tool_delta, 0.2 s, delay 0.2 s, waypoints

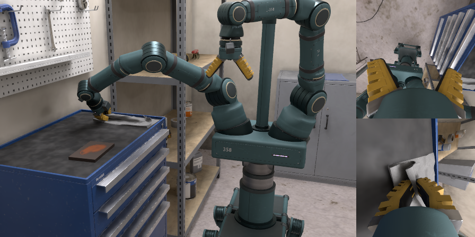R -335 470 1587, 25 74 62, 28 -67 69, 1. L 161 210 1121, 0 100 0, -95 0 32, 87. Camera 604, 0 29 96, 100 0 0

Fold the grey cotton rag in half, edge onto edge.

R500498500517500500499 L500500500500500500501
